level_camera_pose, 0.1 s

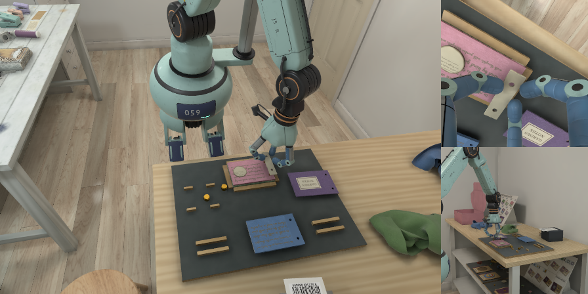R 163 564 504, -8 100 1, 98 7 19, 21, tips 0 -23 133, 12 9 132, -15 9 131. Base. Camera 615, 3 72 69, 100 -4 0
R541641376492600501598507519021t500500500i500500500m500500500 B500500500

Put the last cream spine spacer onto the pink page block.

R540642376492600501598507519005t500504497i500496499m500498500
